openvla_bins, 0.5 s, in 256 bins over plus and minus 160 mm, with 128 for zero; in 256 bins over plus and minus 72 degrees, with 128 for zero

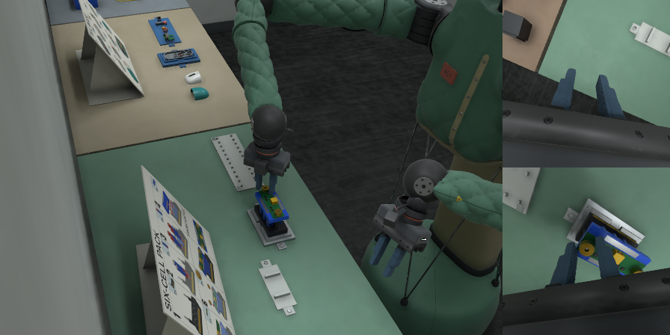R 38 52 1512, -2 77 64, 90 29 -32, 27. L 278 208 1208, -34 87 36, -53 -49 69, 30. Base. Camera 1886, 2 -77 -64

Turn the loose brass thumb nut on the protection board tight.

128 128 128 128 128 128 0 128 128 128 128 128 128 69 128 128 128
